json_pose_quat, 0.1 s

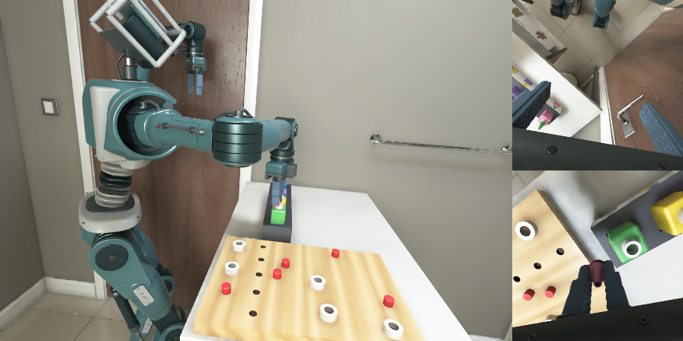R 385 -320 153, 0 0 -100, 79 61 0, 16. L 265 147 427, 0 0 -100, 0 100 0, 110. Base. Camera -46 -980 479, 45 84 -29, 89 -45 7
{"right": {"position": [0.385, -0.320, 0.153], "rotation": [0.002, -0.440, -0.898, 0.001], "gripper": 0.016}, "left": {"position": [0.265, 0.147, 0.427], "rotation": [0.000, 0.000, 1.000, -0.001], "gripper": 0.110}, "base": [0.000, 0.000, 0.000]}

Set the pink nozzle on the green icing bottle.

{"right": {"position": [0.411, -0.291, 0.158], "rotation": [-0.002, -0.439, -0.898, 0.000], "gripper": 0.009}, "left": {"position": [0.266, 0.147, 0.427], "rotation": [0.000, 0.000, 1.000, -0.002]}}
